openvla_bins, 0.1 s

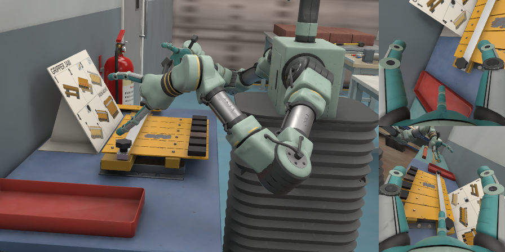R -47 -215 1569, -21 35 -91, -98 -6 20, 142, tips 0 -82 147, 71 41 147, -71 41 147. L -153 -55 1134, -71 26 65, 68 2 74, 142, tips 0 82 147, 71 -41 147, -71 -41 147. Base. Camera 516, 5 -95 -30

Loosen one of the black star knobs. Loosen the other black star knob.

128 128 128 128 128 128 255 128 128 128 128 128 128 128 128 128 128 129 128 117 139 131 255 128 128 128 128 128 128 128 128 128 128 128 128
